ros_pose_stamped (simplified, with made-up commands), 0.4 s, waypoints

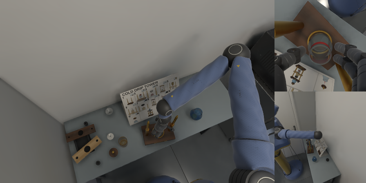R 513 -217 127, 0 0 -100, -29 96 0, 64, tips 0 -45 176, 15 42 177, -15 43 178. Base. Camera 322 87 1342, 39 -25 -89, -56 -83 -1
pose: {position: {x: 0.5126, y: -0.2169, z: 0.1269}, orientation: {x: -0.145, y: 0.989, z: 0.002, w: 0.001}}
gripper: {position: 0.0644}
thumb: {thumb_x: 0.0000, thumb_y: -0.0446, thumb_z: 0.1765}
index: {index_x: 0.0152, index_y: 0.0418, index_z: 0.1774}
middle: {middle_x: -0.0152, middle_y: 0.0428, middle_z: 0.1778}
base: {forward: 0.0000, left: 0.0000, turn_left: 0.000}

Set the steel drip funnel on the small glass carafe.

pose: {position: {x: 0.5130, y: -0.2171, z: 0.1455}, orientation: {x: -0.145, y: 0.989, z: 0.002, w: 0.001}}
gripper: {position: 0.0721}
thumb: {thumb_x: 0.0000, thumb_y: -0.0481, thumb_z: 0.1765}
index: {index_x: 0.0152, index_y: 0.0467, index_z: 0.1774}
middle: {middle_x: -0.0152, middle_y: 0.0469, middle_z: 0.1777}
base: {forward: 0.0000, left: 0.0002, turn_left: 0.000}
